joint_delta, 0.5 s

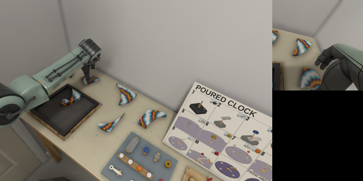R joints 10 15 79 29 -70 -53, 646 13 68, 1 1 -100, 78 63 1, 72, tips 20 11 149, 31 101 150, 8 101 150, -14 48 79. Torso joints 836. Base. Camera 101 -402 666, 67 16 -73, 35 -93 12

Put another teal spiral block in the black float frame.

R512618315574430260501t500500500i500500500m500500500r500500500
